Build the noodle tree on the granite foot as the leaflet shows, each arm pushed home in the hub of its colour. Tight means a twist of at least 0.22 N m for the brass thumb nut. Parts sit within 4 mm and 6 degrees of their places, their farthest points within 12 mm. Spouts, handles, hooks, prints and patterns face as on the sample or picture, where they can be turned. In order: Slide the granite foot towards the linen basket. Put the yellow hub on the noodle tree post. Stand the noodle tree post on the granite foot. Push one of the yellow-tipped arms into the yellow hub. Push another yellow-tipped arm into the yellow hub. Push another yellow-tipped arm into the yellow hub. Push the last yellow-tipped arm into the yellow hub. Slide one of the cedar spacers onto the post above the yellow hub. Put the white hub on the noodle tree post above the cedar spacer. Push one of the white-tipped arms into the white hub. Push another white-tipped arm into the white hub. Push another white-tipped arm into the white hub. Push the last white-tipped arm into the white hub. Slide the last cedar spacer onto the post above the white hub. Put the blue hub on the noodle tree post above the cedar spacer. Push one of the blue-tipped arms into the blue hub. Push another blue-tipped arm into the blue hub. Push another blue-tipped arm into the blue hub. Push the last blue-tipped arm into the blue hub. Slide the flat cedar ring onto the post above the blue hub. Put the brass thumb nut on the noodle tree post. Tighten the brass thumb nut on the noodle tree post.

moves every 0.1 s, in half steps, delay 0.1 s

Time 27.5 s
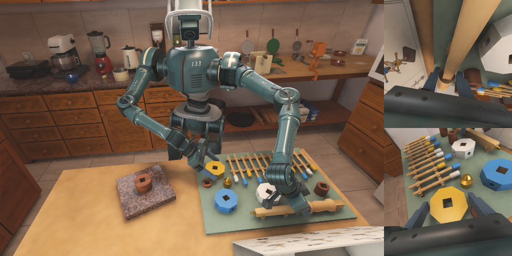C534 R524655400575564485480499402094e425605456 L594655354557582505491499600040e587585418

R500506500
hold
R500500500500502500460 L500498500500498500460
R500500500500502500460
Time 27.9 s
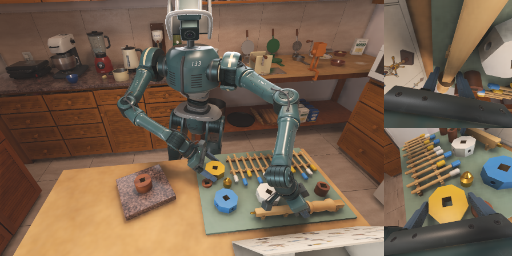C534 R524656400575564485480499402093e426607456 L594656354557582505491499600039e587586417

R500500500500500500460
R500500500500500500460
R500500500500500500490
R500500500500500500490
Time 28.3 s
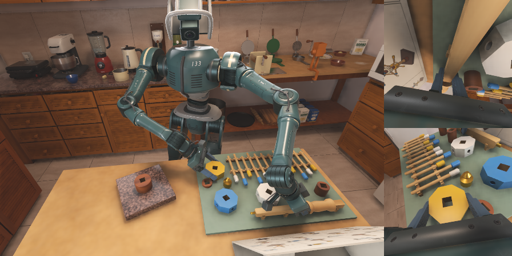C534 R524656400575564484480499402080e426607456 L594656354557582506490499600020e587586417

R500500500500500500490
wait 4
R500480500 L500476500
R497456500 L497448500499500501500
R493428499 L486418504498500506500
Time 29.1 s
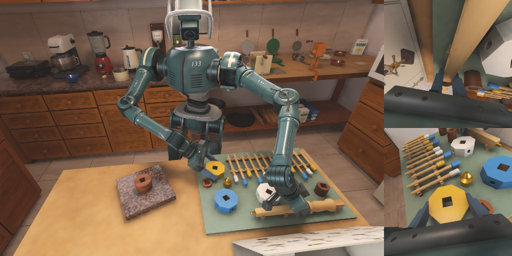C534 R524655400575564484480499402080e425606456 L594655354557582506490499600020e587585417

R486414498501502501500 L469406507498500509500
R467414492503508503500 L437420516494498516500
R446422489502512504500 L409444524489496525500
R427432483502516504500 L392458527488494529500
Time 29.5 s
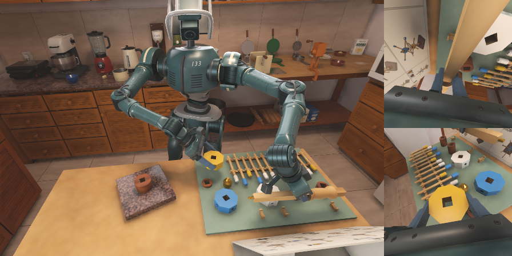C534 R520639400574565483477500403080e420595454 L588638356551586504490502599020e592578420

R420440482503518505500 L388464529488494532500
R417446482503520505500 L387466531488494532500e506484505
R417446482502520504500e445446526 L388466529488494532500
R417446482502520504500e452448527 L388466529489494530500
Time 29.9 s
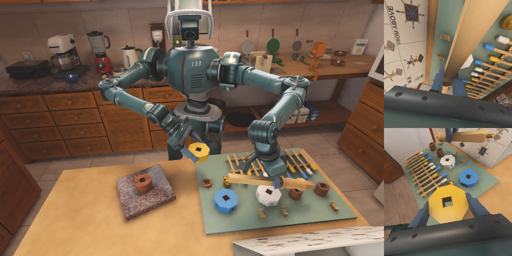C534 R504626396569568474465500407080e408584458 L565630361531595496485509598020e594575422

R415444481502520504500 L386466529489494533500
R415444481500520503500 L386464529489494533500
R417446482501520501500 L388466529490494532500
R417444482501520501500 L387464528490494532500
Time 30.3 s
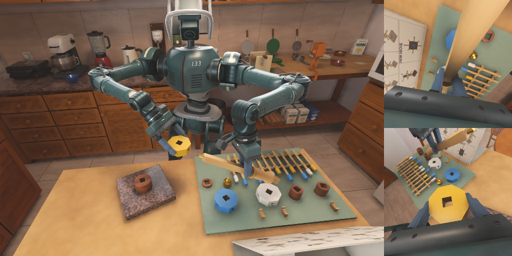C534 R486614392563570465451500413080e398575464 L541622367509599488478514597020e593573421

R415444481500520503500 L387464528491494535500
R415444481499522501500 L387462531491494535500
R417446482497522500500 L390462530492494533500
R415444481497520500500 L388462529492494533500e472492486
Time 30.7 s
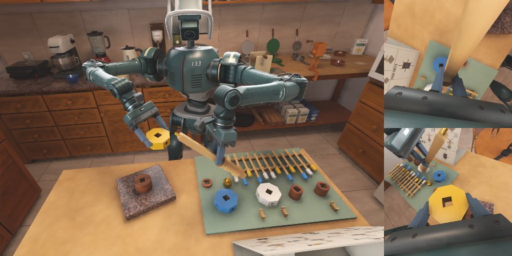C534 R466601388555570455437500423080e389567473 L514614374484597480470514594020e588572418

R415444481499520499500 L390462528492494533500e468492485
R415442481499520499500 L387460528492496533500e464494484
R415444484499520499500 L387462531492496533500e459496483
R417444482497520497500 L390466530492496533500
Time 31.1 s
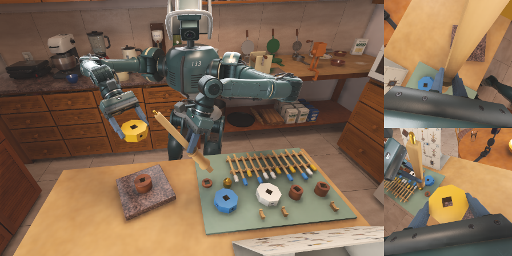C534 R451590385549569447427499431080e386564477 L493607379465590474463512592020e583571415

R415442481497522497500 L387470531492496536500
R417446482496520499500 L386480532494496537500
R417446482494520498500 L387490533495496536500
R420446482496520496500 L393502533495496536500
